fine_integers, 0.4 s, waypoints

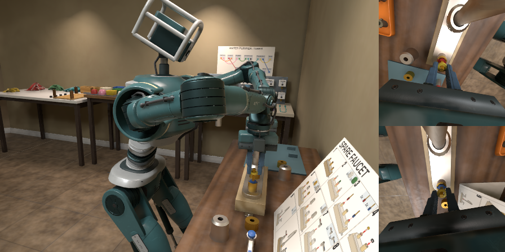R 390 -134 125, 0 0 -100, 98 18 0, 21. L 391 71 125, -2 1 -100, -100 -10 2, 20. Base. Camera 410 -904 458, -28 92 -26, 95 30 3
38973,-13356,12516,20123,24100,-57,2122,39070,7103,12464,23230,-21058,-271,2035,0,0,0

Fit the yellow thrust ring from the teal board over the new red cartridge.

39000,-13354,9884,20115,24101,-44,36,38990,7115,9741,23221,-21066,-267,0,-8,12,0
